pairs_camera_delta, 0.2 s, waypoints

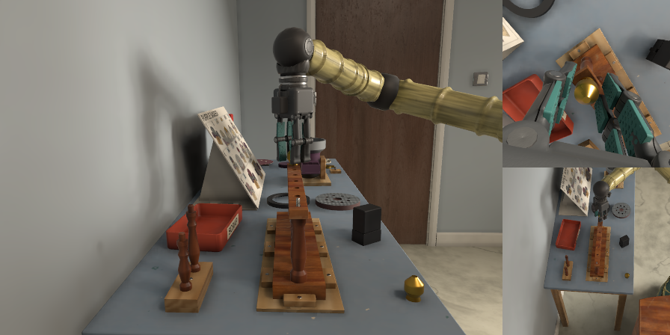R 96 -31 838, 3 98 20, 55 16 -82, 36. Camera 321, -3 -98 -21

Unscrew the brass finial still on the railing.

position x=+0 y=+0 z=-1 rotation rx=+0.7 ry=+22.0 rz=+4.6
